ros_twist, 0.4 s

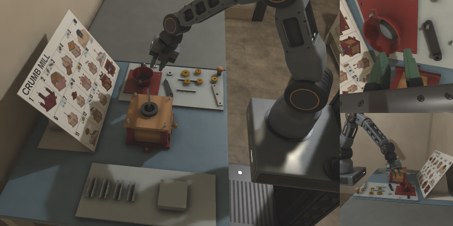R 531 -169 118, 37 1 -93, -93 -6 -37, 24. Base. Camera 398 614 782, 7 -64 -77, -99 -12 2

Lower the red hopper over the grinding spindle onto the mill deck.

twist: {linear: {x: 0.001, y: -0.013, z: -0.035}, angular: {x: 0.03, y: -0.02, z: -0.10}}
gripper: {position: 0.024}
cmd_vel: {linear: {x: 0.000, y: 0.000}, angular: {z: 0.000}}
